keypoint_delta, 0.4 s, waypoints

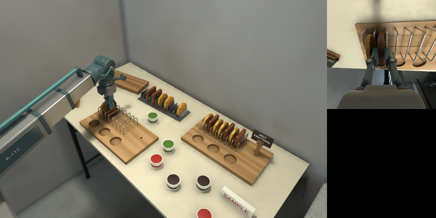R -264 763 927, -4 100 4, 72 6 -69, 16. Base. Camera 1636, 0 65 76, 100 0 0

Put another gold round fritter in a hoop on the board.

R502472501490499510510500490 B500500500
